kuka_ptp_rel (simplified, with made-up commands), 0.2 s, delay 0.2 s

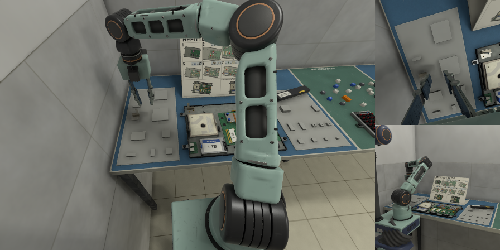R joints 15 50 75 86 -49 81 63, 495 256 951, 0 -1 -100, -1 -100 1, 39. Torso joints 270. Base. Head -6 52. Camera -5 127 1399, 61 -6 -79, -10 -99 0

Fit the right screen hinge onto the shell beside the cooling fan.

PTP_REL {A1 -2.85, A2 0.93, A3 -1.41, A4 -1.46, A5 -0.26, A6 -0.48, A7 1.19}
